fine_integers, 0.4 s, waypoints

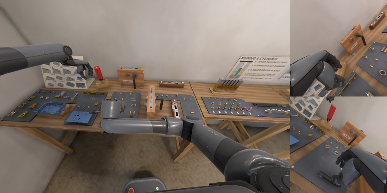R 492 135 107, 1 8 -100, 99 -11 0, 35, tips 17 21 123, 26 73 125, 6 72 124, -13 41 67. L 727 343 245, 1 -1 -100, -92 39 -1, 32, tips 16 -22 124, 26 -71 125, 6 -71 124, -13 -40 66. Base. Camera 132 -6 613, 70 -5 -71, -7 -100 0
49219,13535,10745,-22998,-20564,-956,3487,1686,2115,12334,2588,7278,12482,560,7226,12430,-1313,4053,6678,72722,34314,24452,-17276,26223,-134,3210,1649,-2246,12359,2571,-7110,12495,560,-7100,12446,-1310,-4019,6646,0,0,0

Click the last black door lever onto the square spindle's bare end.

48927,14924,6263,-23312,-20944,-89,3512,1697,2135,12337,2570,7286,12479,560,7178,12376,-1317,4053,6688,72692,34393,24379,-17296,26242,-51,3244,1661,-2259,12359,2602,-7173,12494,560,-7106,12443,-1312,-4019,6656,1,0,2
